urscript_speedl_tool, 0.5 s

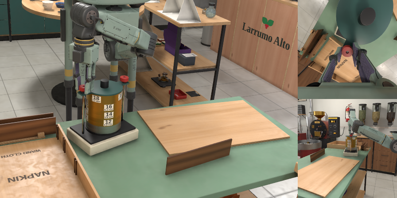R -178 566 1272, 0 100 0, 92 0 -38, 30. Base. Camera 805, 3 42 90, 100 -8 0

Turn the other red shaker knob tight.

speedl(in_tool([0.000, 0.000, 0.001, 0.00, 0.00, -1.11]), a=5)
rq_move(166)
set_base([0.000, 0.000, 0.000])
